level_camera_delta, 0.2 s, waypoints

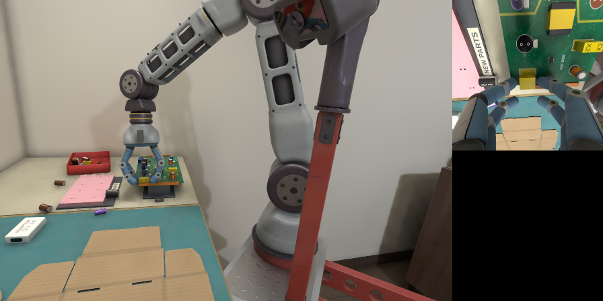R -210 269 631, 8 98 -17, 97 -4 25, 32, tips 18 -24 147, 18 24 146, -18 24 146, -18 -24 146. Base. Camera 1129, 2 26 96, 100 -8 0

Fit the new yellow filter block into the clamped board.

R501501500500500500498t501503499i500499500m500499500r500501500 B500500500
